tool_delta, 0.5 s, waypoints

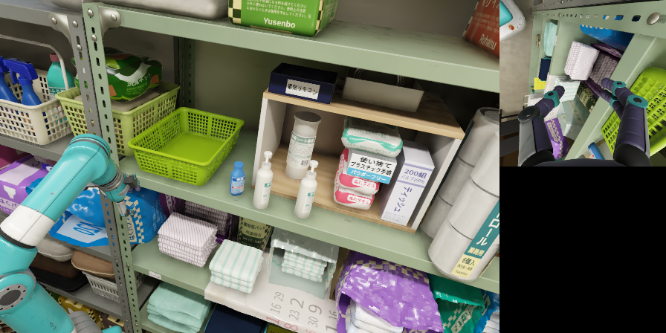R -246 516 631, 12 84 53, -12 -51 85, 50, tips 0 -33 122, 10 31 123, -10 31 123. Camera 1890, 5 52 85, 99 -10 0

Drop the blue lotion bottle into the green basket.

R443505482474486575502t500499500i500501500m500501500
